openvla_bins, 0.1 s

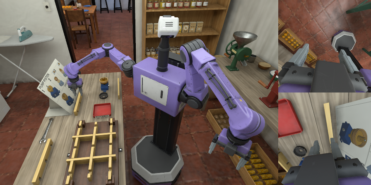R -455 9 1239, 0 79 62, -99 7 -8, 36. L 334 253 645, 0 79 62, -77 -39 51, 94. Base. Camera 898, 0 -78 -62

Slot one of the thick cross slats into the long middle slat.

122 125 143 128 128 128 96 128 128 128 128 128 128 255 128 128 128
